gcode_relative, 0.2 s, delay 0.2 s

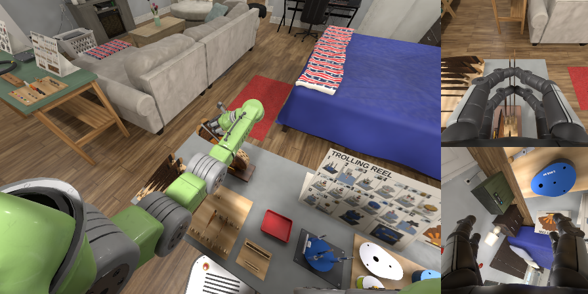R 180 -760 276, 11 -63 -77, 63 64 -44, 126, tips 18 -74 147, 18 74 147, -18 74 147, -18 -74 147. L 679 174 224, 24 71 -66, 94 -33 -2, 0, tips 19 5 146, 18 -6 146, -18 -5 146, -18 6 145. Base. Head 12 52. Camera 107 13 811, 60 13 -79, 21 -98 0

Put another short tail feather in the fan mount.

T1 G91 G1 X-0.3 Y0.1 Z0.2
T2 G91 G1 X-1.1 Y-2.1 Z-1.8
